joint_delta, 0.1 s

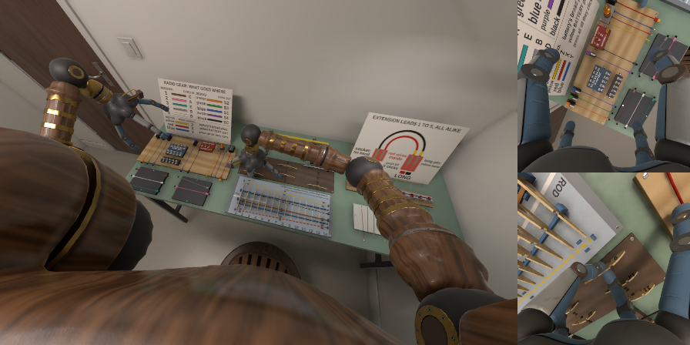R joints 7 57 -89 92 57 -91 83, 536 166 847, 0 0 -100, 100 2 0, 0, tips 0 -8 179, 138 0 164, 0 10 179, -139 0 163. L joints 95 59 -67 103 79 -104 70, 520 633 1063, 21 -27 -94, -37 -91 18, 195, tips 0 110 179, 110 0 179, 0 -110 179, -110 0 179. Torso joints 407. Base. Camera 100 22 1634, 48 12 -87, 25 -97 0

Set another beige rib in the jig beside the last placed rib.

R500510500507510497506500t500505497i495500504m500493497r507500505 B500500500
